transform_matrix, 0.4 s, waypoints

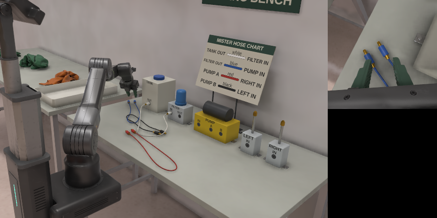R 723 533 69, 43 25 -87, 50 -87 0, 37. Base. Camera -521 -1098 774, 64 68 -36, 74 -67 3
matrix: 0.750 0.501 0.433 0.723 0.433 -0.866 0.251 0.533 0.501 -0.001 -0.866 0.069; gripper: 0.037
base: 0.000 0.000 0.000

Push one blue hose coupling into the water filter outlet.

matrix: 0.754 0.493 0.434 0.751 0.427 -0.870 0.247 0.545 0.499 -0.001 -0.866 0.017
